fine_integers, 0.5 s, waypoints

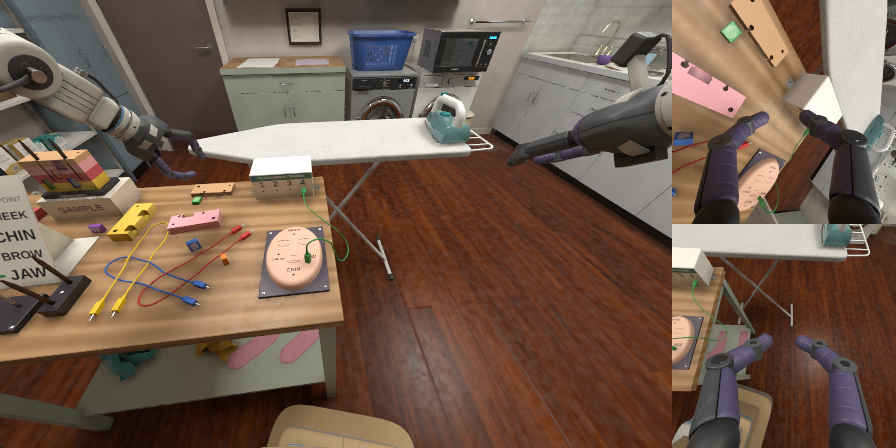R 478 -238 291, 69 18 -70, 25 -97 0, 26, tips 0 -22 146, 0 21 146. L 582 443 172, 55 -22 -81, 74 -31 59, 35, tips 0 26 146, 0 -26 147. Base. Camera 113 13 461, 72 10 -69, 14 -99 0
47844,-23789,29076,-27848,-3555,-11754,2615,0,-2165,14598,0,2110,14635,58225,44324,17151,21480,14281,4778,3512,0,2622,14581,0,-2551,14698,0,0,0

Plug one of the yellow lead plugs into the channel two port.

47840,-23801,29083,-27843,-3552,-11746,2592,0,-2174,14596,0,2100,14631,61935,51294,12698,26940,8676,8357,3523,0,2647,14661,0,-2559,14692,0,1,1
